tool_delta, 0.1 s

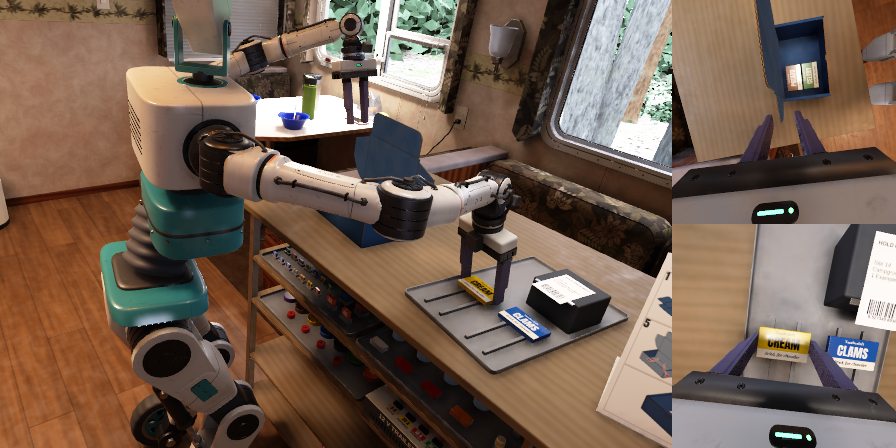R 401 598 934, 19 98 11, 49 0 -87, 93. L 105 373 1421, 18 97 -19, -84 5 -55, 40. Base. Camera 628, 5 45 89, 99 -11 0

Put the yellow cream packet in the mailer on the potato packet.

R506500469500500500497 L500500500 B500500500
